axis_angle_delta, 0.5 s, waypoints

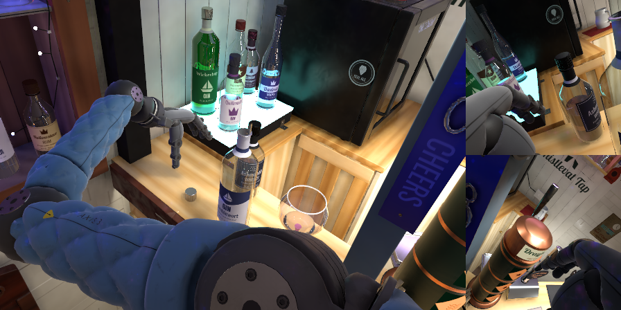R 295 55 1606, 0 0 -100, 100 0 0, 96, tips 17 -13 122, 29 106 124, 6 107 125, -18 107 121. L 331 682 1269, 18 -22 -96, -97 -17 -14, 96, tips 17 13 122, 29 -106 123, 6 -107 124, -18 -107 121. Camera -114 207 1765, 62 48 -62, 66 -74 9

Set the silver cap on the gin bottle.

right position: 0.0 0.0 0.0; rotation: -0.77 0.64 0.03 0.1
left position: 1.7 1.5 -10.8; rotation: 0.72 0.51 -0.47 18.7; thumb: 0.0 0.1 -0.1; index: 0.0 -0.1 0.0; middle: 0.0 0.0 0.0; ring: 0.0 0.0 0.0
